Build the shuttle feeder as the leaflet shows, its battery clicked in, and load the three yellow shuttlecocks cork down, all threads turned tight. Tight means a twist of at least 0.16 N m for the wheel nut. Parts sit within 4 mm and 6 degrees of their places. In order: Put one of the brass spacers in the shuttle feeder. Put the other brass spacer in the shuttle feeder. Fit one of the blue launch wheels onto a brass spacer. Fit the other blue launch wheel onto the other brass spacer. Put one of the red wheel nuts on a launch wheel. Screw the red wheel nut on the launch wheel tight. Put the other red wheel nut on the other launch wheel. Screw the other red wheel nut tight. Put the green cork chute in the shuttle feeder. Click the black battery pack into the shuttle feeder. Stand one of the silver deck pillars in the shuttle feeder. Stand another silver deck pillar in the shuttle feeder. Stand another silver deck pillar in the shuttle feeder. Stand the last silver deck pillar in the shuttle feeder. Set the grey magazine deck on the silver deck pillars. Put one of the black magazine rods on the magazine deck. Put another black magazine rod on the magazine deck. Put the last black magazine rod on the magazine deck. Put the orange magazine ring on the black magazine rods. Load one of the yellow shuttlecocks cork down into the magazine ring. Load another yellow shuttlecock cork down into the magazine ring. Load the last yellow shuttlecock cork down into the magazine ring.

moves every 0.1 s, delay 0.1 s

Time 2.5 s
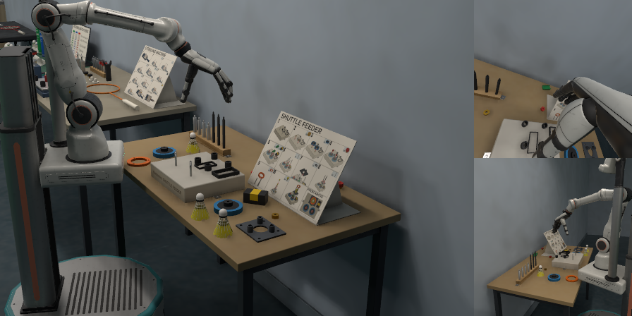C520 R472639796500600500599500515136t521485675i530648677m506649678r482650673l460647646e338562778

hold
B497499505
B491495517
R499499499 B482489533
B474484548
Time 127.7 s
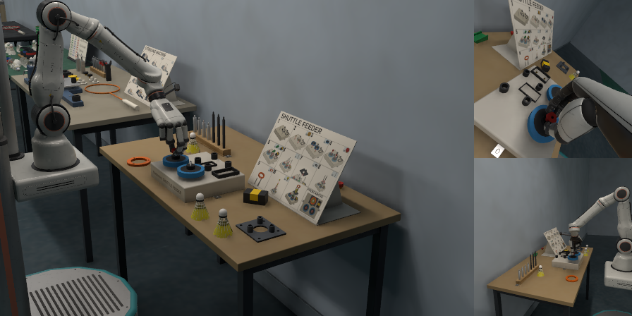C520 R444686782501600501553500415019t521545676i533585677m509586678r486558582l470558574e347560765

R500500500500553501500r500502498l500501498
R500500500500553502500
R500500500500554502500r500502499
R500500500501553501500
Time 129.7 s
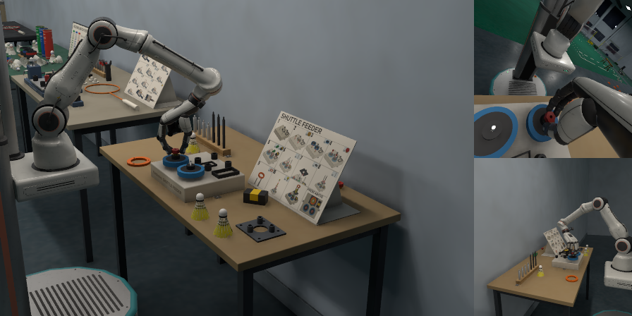C520 R444686782500600501400500496030t523540677i534592678m509591678r486561580l469559572e386575769

R499499499499447500500t499495500r500498505l500498505
R500499500499446499500i500501500r500497509l501497505
R500499500498446499500m500501500r500498507l501498504
R499498499498445500500r499501505
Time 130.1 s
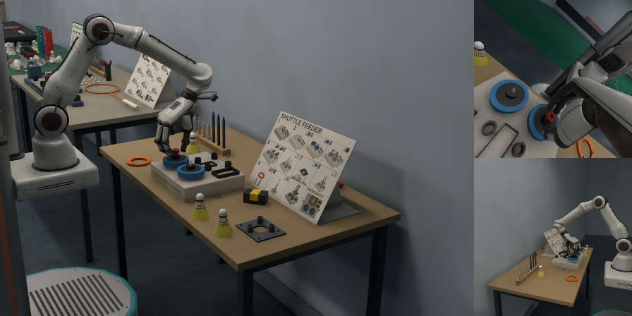C520 R444686782500600502425502434041t522535677i534597678m509597678r486558588l469556579e381573775

R499498499498445500500r500500503l501500502
R500498499498446500500r500500502l501500502
R500498500499446499500r500499502l500500502
R499498500499445499500l500500502
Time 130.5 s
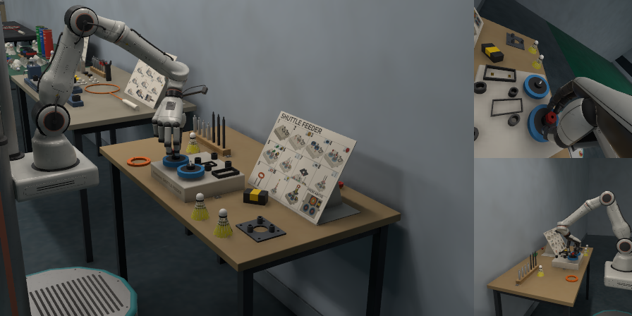C520 R444686782499600501505501400041t522535677i534597678m509597678r486558593l470555583e362564773

R499498500499445499500m500499500l500501502
R499498499499446499500t500506499i499497499m500497499r500500499l501501500
R499498499499450499500t499502500i500498500m500498500r500500501l501500501
R498498500500457499500t500504499i499498499m500498499r500499500l501500500
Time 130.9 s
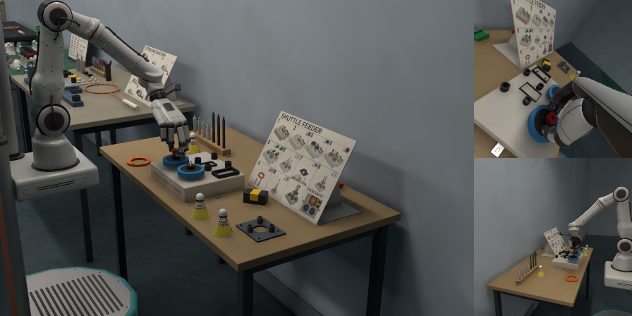C520 R444686782499600500569501427036t522538676i534595678m509595678r486557593l470556584e347560765

R499498500500467499500t501510498i499495499m500495499r500500497l500501497
R499498499500476498500t500502500i500497500m500496500r500499500l500501500
R499499499500485499500t499505501i501493501m500492501r500500501l500500501
R499500499t499495501i501492501m500492501
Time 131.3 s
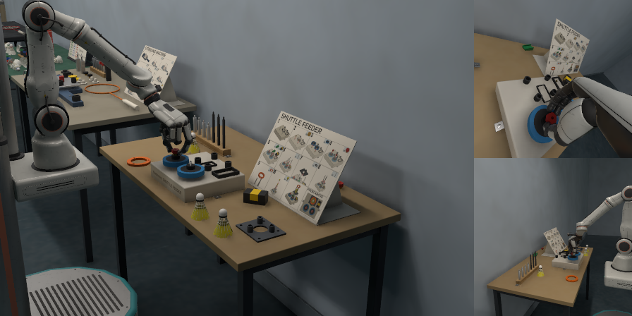C520 R444686782499600500594501465027t522542676i534591678m509590678r486556593l470556584e335559759

R500501500499498499500t500506499i500498499m500497499r500501499l500500499
R500501500t502517495i498496497m499495496r500500496l501500496
Rt503528491i498493496m499490494
Ri498491497m499489495r500500496l501501496
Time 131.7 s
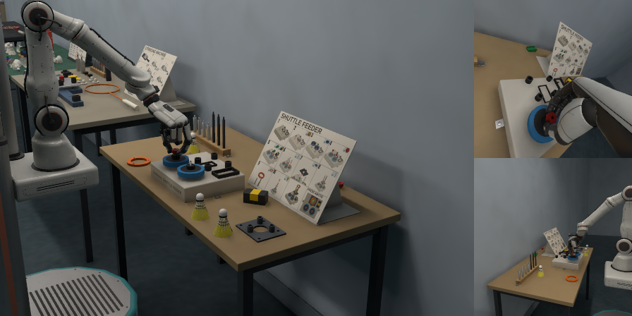C520 R444686782500600500594500466020t522545675i533587676m508587677r486557590l470556581e335559759

Rt502525492i499490497m500488495r500500496l501501496
R501499499500502500500r500501496
R501499499500508500500r500501496l500501497
R501499500500516500500r500501496l500501497
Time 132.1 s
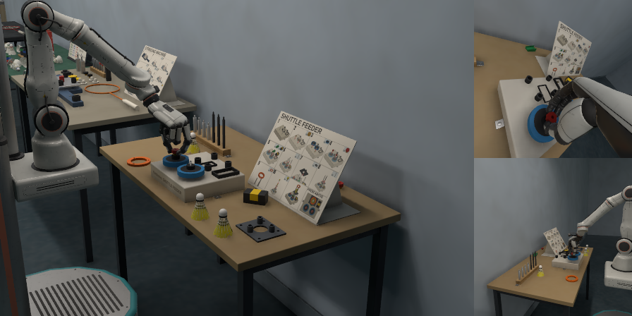C520 R444686782500600500592500461020t522546676i534586676m509587677r486557586l470557577e335559759

R501499500500525500500r500501496l500501497
R501499500500535500500
R501499500499545500500r499501497l500501498
R501499499499550501500
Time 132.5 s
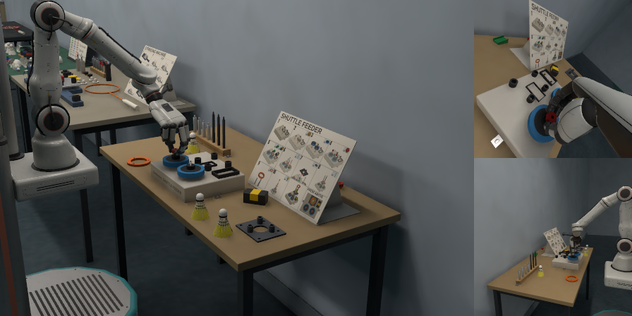C520 R444686782501600501561500421020t522546676i534586676m509587677r486558582l469558574e347560765

R501499499500553501500
R501499499500554501500r500502499l500501499
R500499499500554502500
R500499499500554502500
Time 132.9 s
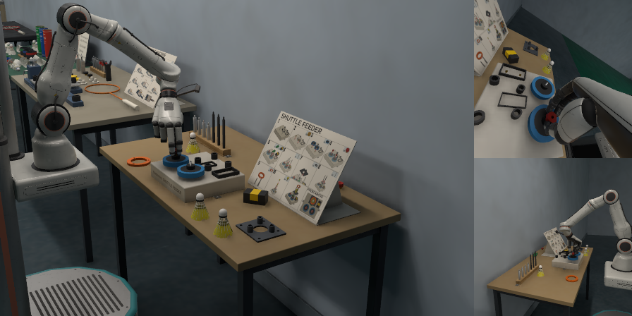C520 R444686782501600500486501401020t521546676i534586677m509587677r486560580l469560572e366565775

R500500500500554501500
R499499500500552501500
R498499500501544501500
R498499500502534501500t508524492m499485494r499501499
